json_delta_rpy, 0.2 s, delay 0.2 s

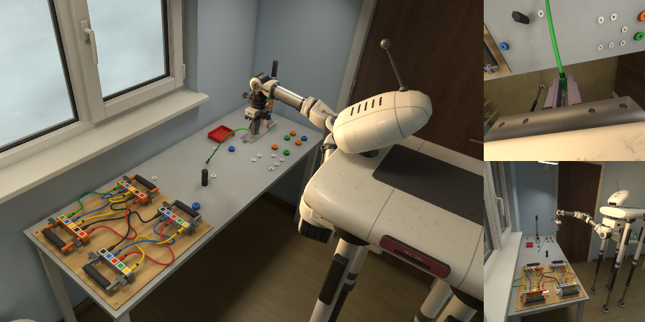R 710 -349 309, 0 0 -100, 1 -100 0, 12. Base. Camera 7 824 1155, 43 -68 -60, -81 -59 7

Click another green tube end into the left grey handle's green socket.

{"arm": {"position": {"x": -18.9, "y": 47.8, "z": 14.4}, "rotation": {"roll": -0.1, "pitch": 1.6, "yaw": -10.6}, "grip": 0.00}}
